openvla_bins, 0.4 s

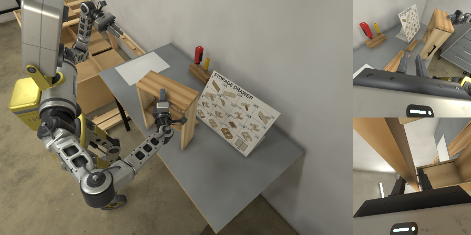R -61 -101 872, -6 -80 60, 0 60 80, 35. L -314 -458 1077, 77 63 10, -50 70 -52, 20. Base. Camera 1001, 0 -60 -80

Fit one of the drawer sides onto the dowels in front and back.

129 145 115 128 128 128 81 128 128 128 128 128 128 47 128 128 128
